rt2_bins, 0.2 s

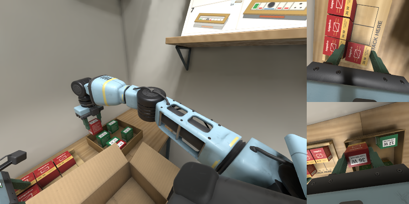R 706 -189 128, 11 2 -99, 18 -98 0, 53. L 584 71 65, 24 -29 -93, -97 -12 -22, 69. Base. Camera 182 -69 469, 59 -68 -44, -75 -66 0

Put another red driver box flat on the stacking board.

0 121 136 137 139 126 143 151 131 129 129 130 127 128 95 128 128 128
